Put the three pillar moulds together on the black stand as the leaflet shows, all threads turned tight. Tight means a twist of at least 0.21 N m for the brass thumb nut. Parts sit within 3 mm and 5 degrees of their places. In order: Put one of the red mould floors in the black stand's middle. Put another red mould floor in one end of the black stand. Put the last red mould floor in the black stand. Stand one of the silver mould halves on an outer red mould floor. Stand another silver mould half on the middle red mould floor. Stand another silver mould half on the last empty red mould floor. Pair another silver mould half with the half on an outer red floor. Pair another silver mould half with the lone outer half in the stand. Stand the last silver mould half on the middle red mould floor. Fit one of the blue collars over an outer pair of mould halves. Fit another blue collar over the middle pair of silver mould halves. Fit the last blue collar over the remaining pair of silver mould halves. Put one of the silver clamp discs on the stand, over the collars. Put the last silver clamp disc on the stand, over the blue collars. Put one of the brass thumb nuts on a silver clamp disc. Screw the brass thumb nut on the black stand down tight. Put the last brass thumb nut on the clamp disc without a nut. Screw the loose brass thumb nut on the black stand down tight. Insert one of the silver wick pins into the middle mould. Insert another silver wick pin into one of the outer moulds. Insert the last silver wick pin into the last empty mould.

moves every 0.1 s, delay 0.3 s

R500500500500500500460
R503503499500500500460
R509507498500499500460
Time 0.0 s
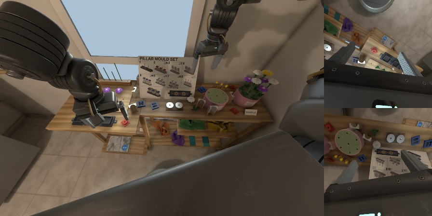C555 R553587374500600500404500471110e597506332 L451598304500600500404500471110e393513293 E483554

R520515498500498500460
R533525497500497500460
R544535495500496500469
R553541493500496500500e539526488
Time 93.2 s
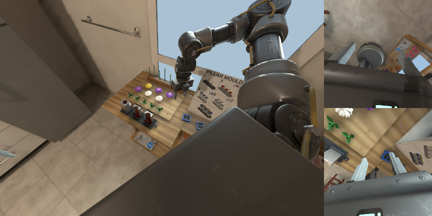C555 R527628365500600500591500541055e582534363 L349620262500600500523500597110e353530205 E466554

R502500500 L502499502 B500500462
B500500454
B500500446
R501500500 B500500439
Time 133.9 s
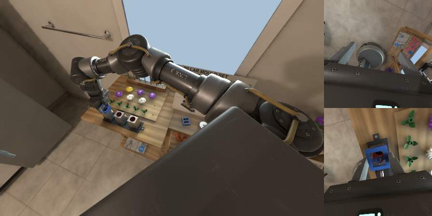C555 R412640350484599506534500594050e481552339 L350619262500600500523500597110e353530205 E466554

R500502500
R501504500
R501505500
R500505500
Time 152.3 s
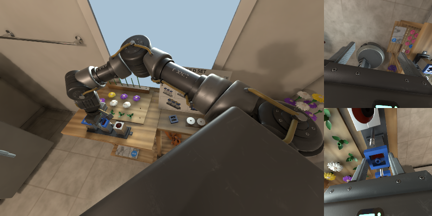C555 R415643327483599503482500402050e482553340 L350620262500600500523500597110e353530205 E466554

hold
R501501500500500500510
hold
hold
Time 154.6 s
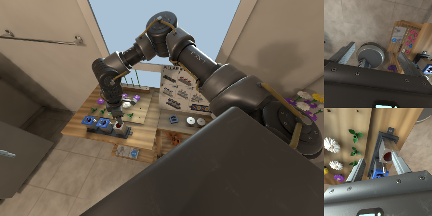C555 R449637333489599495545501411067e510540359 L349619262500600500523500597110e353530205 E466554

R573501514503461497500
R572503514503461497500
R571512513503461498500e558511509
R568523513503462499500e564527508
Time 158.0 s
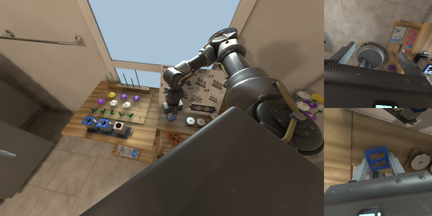C555 R513653345499600500594501533050e560555370 L349620262499600500523500597110e352530205 E466554

R438491482499475500500
R438497482500475501500
R438500482500475501500
R437500482500475500500e442498474
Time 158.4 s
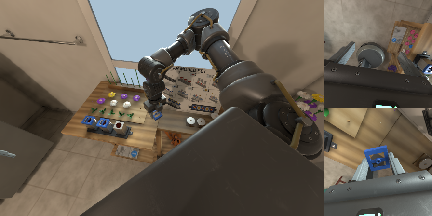C555 R489638338501600500577500564050e534542368 L350619262500600500523500597110e353530205 E466554

R440500483500476500500e447496471
R442500483500476501500
R453502486500481501500
R467504491501486501500
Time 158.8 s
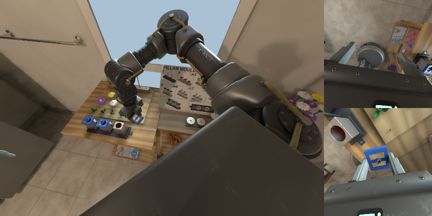C555 R461637330501600500548500588050e507542358 L349619262500600500523500597110e353530205 E466554

R482508496500492501500
R493510499500497501500
R498507500
hold
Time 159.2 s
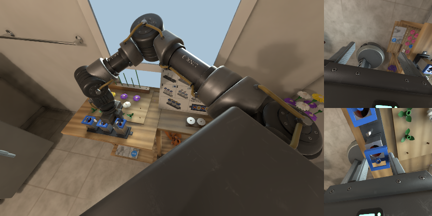C555 R440639324501600500519500598050e489543345 L350619262500600500523500597110e353530205 E466554

R501500500
hold
hold
hold
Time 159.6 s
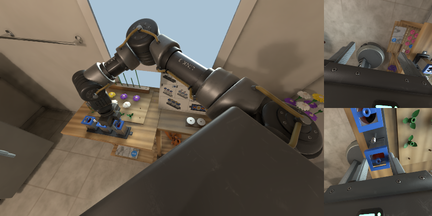C555 R438641323500600500517500598050e488544345 L349619262500600500523500597110e353530205 E466554

hold
R500500501
hold
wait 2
R501501500
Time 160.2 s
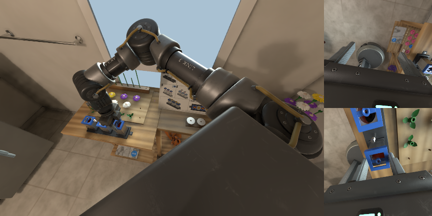C555 R438641324500600500518500598050e488544345 L350619262500600500523500597110e353530205 E466554

R501503500
R500504500
R500504500
R500504500
R500505500
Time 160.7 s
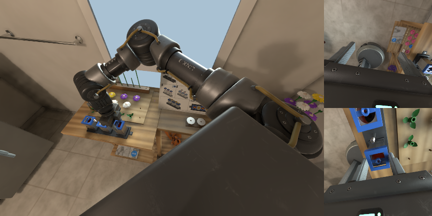C555 R438642324500600500518500598050e488545345 L349619262500600500523500597110e353530205 E466554

R500505499
R500504499
R500502500
hold
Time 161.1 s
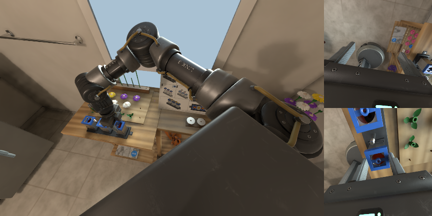C555 R438644323500600500518500598050e488547345 L350619262500600500523500597110e353530205 E466554

hold
R500501500500500500510
hold
hold
hold
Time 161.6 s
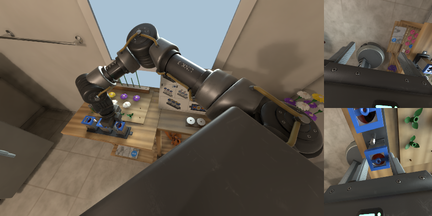C555 R438645323500600500518500598050e488547345 L349619262500600500523500597110e353530205 E466554

hold
hold
R501491500
R502483501500500500508
R507482502500501500500
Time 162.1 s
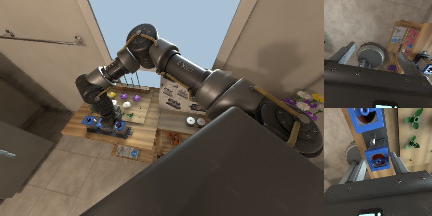C555 R438645323500600500518500598060e488547345 L350619262500600500523500597110e353530205 E466554

R516486502500502499500
R531492505499504498500
R546497508499506498500
R558500511499507498500
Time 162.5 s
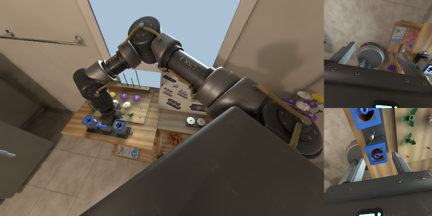C555 R442638324501600500519500598068e491542347 L350619262500600500523500597110e353530205 E466554

R565500511499507497500e545495526
R567500511499508497500
R567500511499508497500
R568500511499508496500
